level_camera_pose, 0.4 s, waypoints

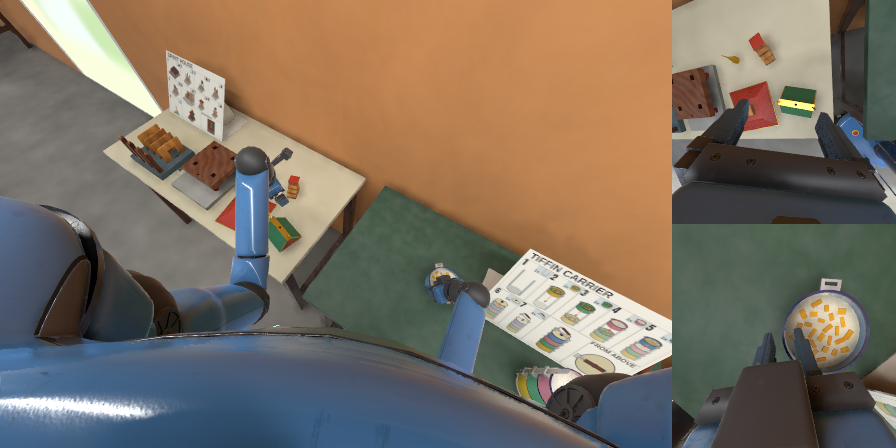R 338 907 252, -13 92 36, 94 0 35, 29. L -193 671 500, 0 93 35, 58 29 -76, 94. Base. Camera 965, 0 87 49, 100 0 0
R584727313487592536594500535029 L452668375500593535558529424094 B500500500

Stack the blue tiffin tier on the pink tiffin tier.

R585728313487592536594500535000
